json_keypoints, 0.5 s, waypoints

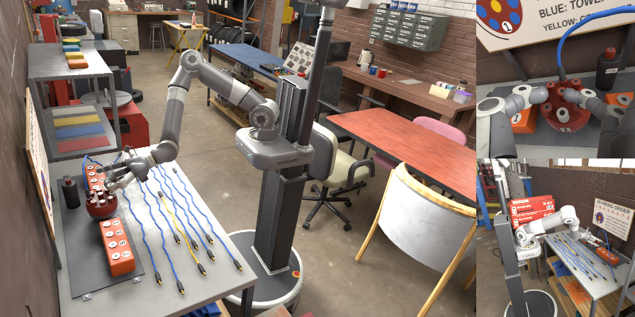R 756 56 150, 93 21 -31, 13 -95 -27, 22, tips 0 -24 158, 30 125 156, 0 21 160, -30 125 156. Base. Camera 764 1181 904, -39 -77 -50, -91 41 7
{"arm": {"points": [644.9, 30.7, 187.0, 753.4, 76.2, 155.5, 758.7, 36.5, 144.1], "thumb": [0.0, -23.6, 157.6], "index": [30.3, 125.1, 156.4], "middle": [0.0, 21.4, 160.0], "ring": [-30.3, 125.4, 156.3]}, "base": [0.0, 0.0, 0.000]}

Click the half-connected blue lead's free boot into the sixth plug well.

{"arm": {"points": [568.9, -69.6, 248.7, 658.4, -17.9, 184.1, 660.6, -57.7, 169.4], "thumb": [0.0, -23.5, 157.8], "index": [30.3, 124.4, 156.2], "middle": [0.0, 21.9, 159.5], "ring": [-30.3, 125.3, 156.5]}, "base": [0.0, 0.0, 0.001]}
